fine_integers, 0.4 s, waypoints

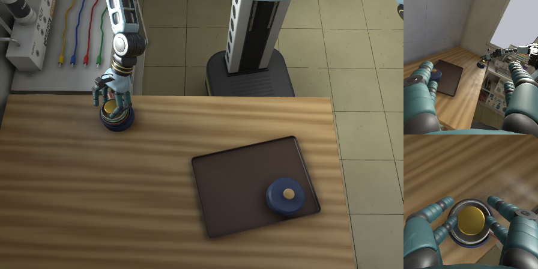R 331 -619 101, 44 -49 -75, -74 -67 0, 51, tips 19 -34 131, 19 33 131, -19 31 131, -19 -31 131. L 483 191 349, 10 -99 -7, -93 -12 34, 112, tips 19 66 131, 19 -66 131, -19 -66 131, -19 66 131. Base. Camera 810 -411 1030, -34 6 -94, 17 99 1
33107,-61945,10117,24659,-10937,9235,5077,1857,-3394,13099,1857,3303,13099,-1857,3088,13096,-1857,-3071,13078,48306,19091,34875,14775,-9221,9974,11170,1858,6611,13104,1857,-6614,13101,-1857,-6615,13101,-1857,6614,13101,0,0,0

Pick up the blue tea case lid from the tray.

33184,-61899,9878,24662,-10940,9229,6574,1857,-4156,13086,1857,4069,13089,-1857,4018,13072,-1857,-4107,13048,48293,19097,34874,14761,-9210,9976,11170,1858,6612,13103,1857,-6616,13100,-1857,-6616,13100,-1857,6616,13100,-10,4,0
